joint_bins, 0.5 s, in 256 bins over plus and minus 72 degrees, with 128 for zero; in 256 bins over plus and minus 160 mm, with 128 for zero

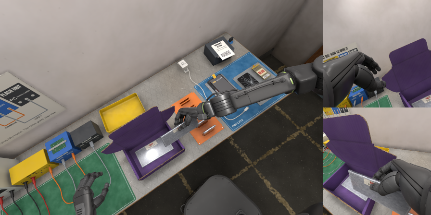R joints 64 55 -92 112 46 -29 97, 491 -87 160, -10 71 -69, 98 -5 -20, 3, tips 14 30 104, 19 46 105, 4 45 105, -11 42 102, -23 42 91. L joints 33 79 -51 123 27 -14 71, 507 225 270, 37 -50 -78, -85 16 -50, 27, tips 13 -20 105, 18 -59 106, 3 -59 105, -10 -60 102, -23 -62 92. Torso joints 830. Base. Camera 341 44 808, 37 -20 -91, -67 -73 -11

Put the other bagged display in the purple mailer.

132 95 128 104 140 121 130 0 128 128 128 128 128 128 128 128 128 128 128 128 128 128 128 128 128 128 128 128 128 128 86 128 128 128 128 128 128 128 128 128 128 128 128 128 128 128 128 128 128 128
